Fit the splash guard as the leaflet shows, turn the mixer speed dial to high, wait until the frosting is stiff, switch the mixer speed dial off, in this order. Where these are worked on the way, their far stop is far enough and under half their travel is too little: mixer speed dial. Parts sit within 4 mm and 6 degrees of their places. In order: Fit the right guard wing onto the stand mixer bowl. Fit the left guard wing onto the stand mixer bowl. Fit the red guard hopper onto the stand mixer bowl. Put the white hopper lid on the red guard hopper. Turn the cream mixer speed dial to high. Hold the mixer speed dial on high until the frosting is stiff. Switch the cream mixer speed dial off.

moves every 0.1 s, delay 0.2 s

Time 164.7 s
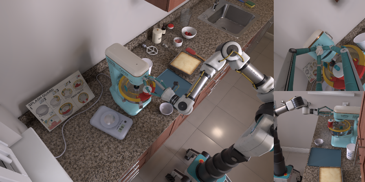C556 R512733427429499570515598516024t500482699i518508699m484507699e613675423

Rt501522492m513488494
Rt501522492
Rt501522492
Rt501522492
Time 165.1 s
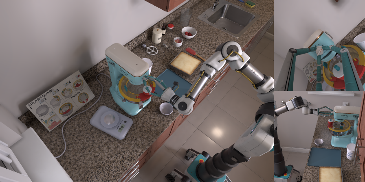C556 R512733427429499570515598516024t500482699i518508699m484507699e613675423

Rt501522492
Rt501522492
Rt501522492
Rt501522492
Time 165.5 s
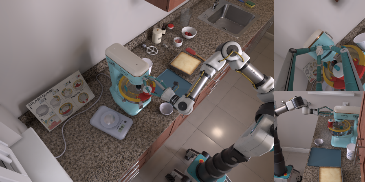C556 R511733427429499570515598516024t500482699i518508699m484507699e613675423

Rt501522492
Rt501522492
Rt501522492
Rt501522492
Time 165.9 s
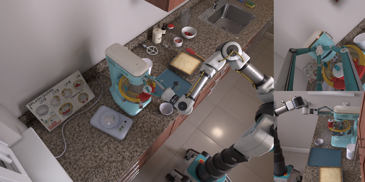C556 R511733427429499570515598516024t500482699i518508699m484507699e613675423

Rt501522492
Rt501522492
Rt501522492
Rt501522492
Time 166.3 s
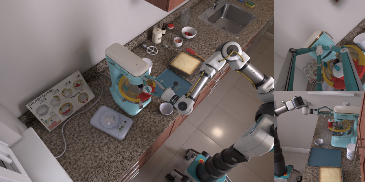C556 R511733427429499570515598516024t500482699i518508699m484507699e613675423

Rt501522492
Rt501522492
Rt501522492
Rt501522492
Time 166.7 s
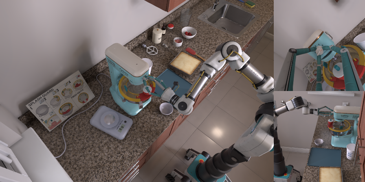C556 R511733427429499570515598516024t500482699i518508699m484507699e613675423

Rt501522492
Rt501522492
Rt501522492
Rt501522492
